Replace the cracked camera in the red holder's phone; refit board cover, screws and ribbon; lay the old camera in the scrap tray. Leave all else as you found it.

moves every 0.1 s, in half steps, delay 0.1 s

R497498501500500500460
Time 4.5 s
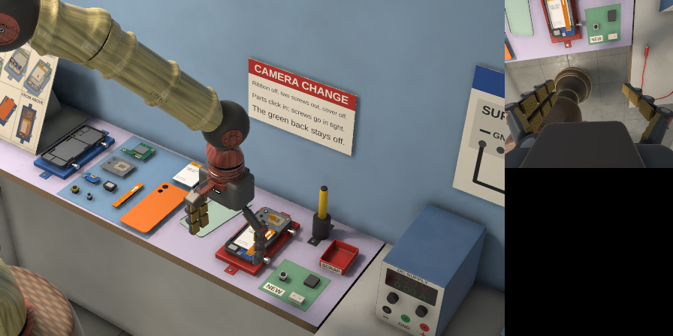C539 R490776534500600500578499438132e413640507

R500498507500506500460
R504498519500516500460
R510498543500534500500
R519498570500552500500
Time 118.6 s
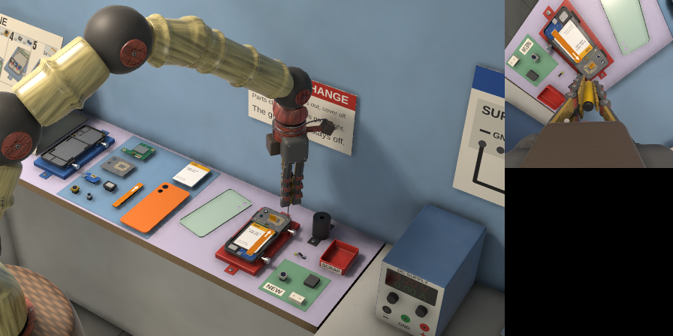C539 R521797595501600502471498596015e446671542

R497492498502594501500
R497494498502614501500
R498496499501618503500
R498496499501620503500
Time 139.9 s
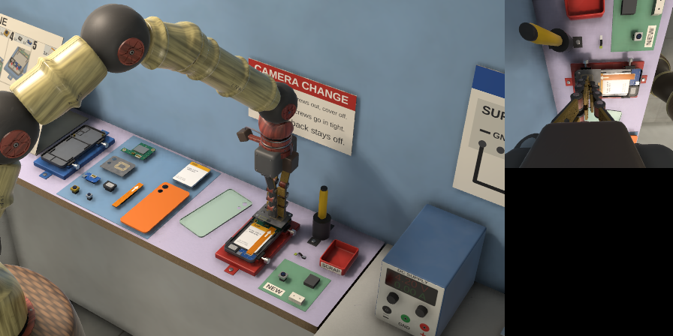C539 R514805590501600500445500417000e446671541

R540500421
R542502415
R543506413
R542510415
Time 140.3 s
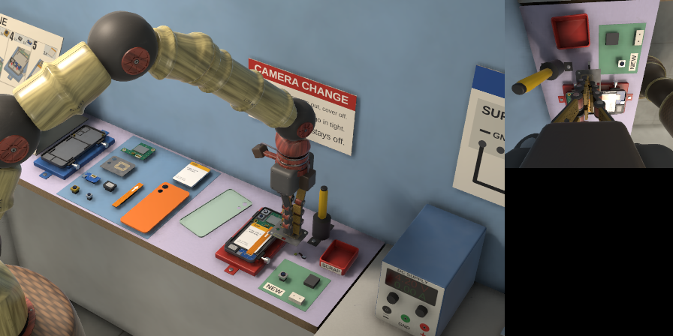C539 R523806573500600500445500417000e451671532

R539510418
R537510426
R527512444
R518516462
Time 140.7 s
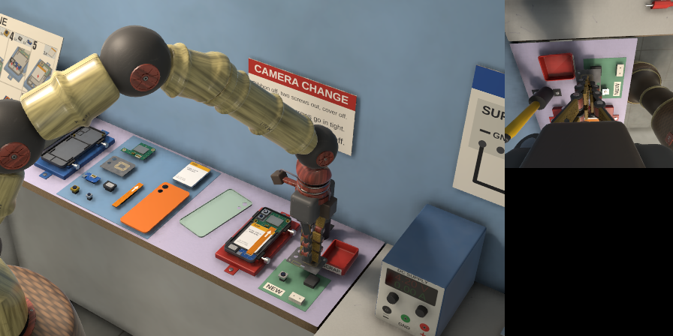C539 R532809557500600500445500417000e456673525

R507522478
R501524491
R498518499
R497510501
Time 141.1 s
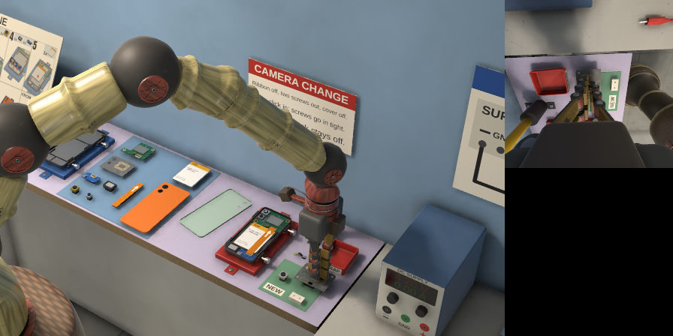C539 R534815553500600499445500416000e459676525

hold
hold
hold
hold
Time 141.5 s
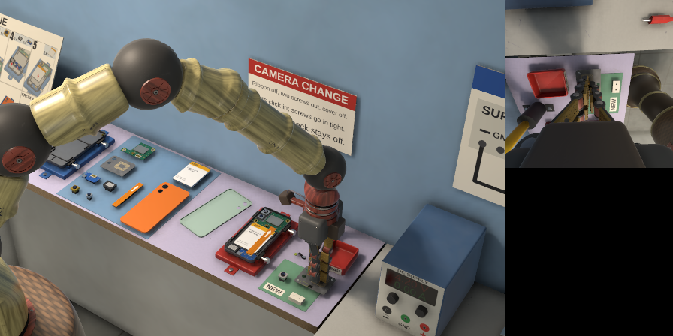C539 R534815553500600500445500417000e459677525

hold
R497498501
hold
hold
R497498501500500500510
R497498501500500500508
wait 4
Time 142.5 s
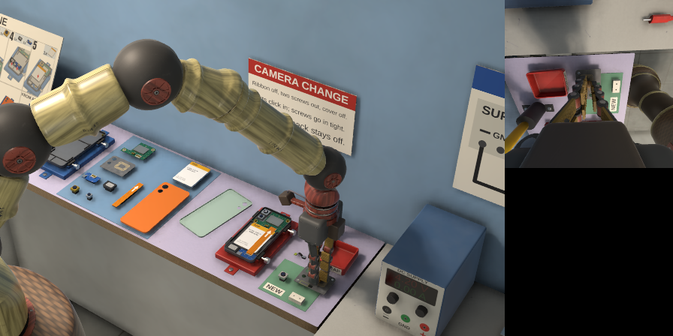C539 R534815553500600499445500417014e459677525

hold
hold
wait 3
R497482501500500500503
R496466502
